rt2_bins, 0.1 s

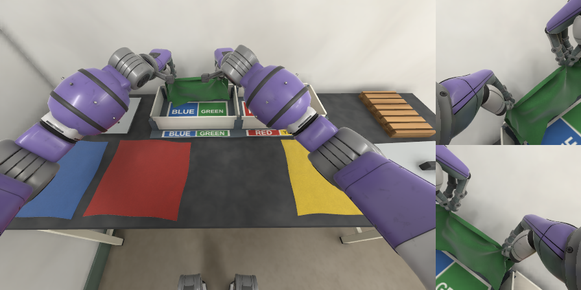R 719 -6 130, 44 8 -89, 88 15 45, 0, tips 17 38 124, 21 52 126, 3 45 124, -13 47 121. L 716 163 129, 45 -6 -89, -88 11 -46, 0, tips 15 -43 123, 22 -52 126, 7 -50 124, -12 -47 122. Base. Head 0 54. Camera 170 0 468, 58 0 -81, 0 -100 0

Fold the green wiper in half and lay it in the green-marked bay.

0 130 128 126 128 130 128 255 128 128 128 128 128 128 128 128 128 128 128 128 130 128 125 128 129 128 255 128 128 128 128 128 128 128 128 128 128 128 128 128 128 128 128 128
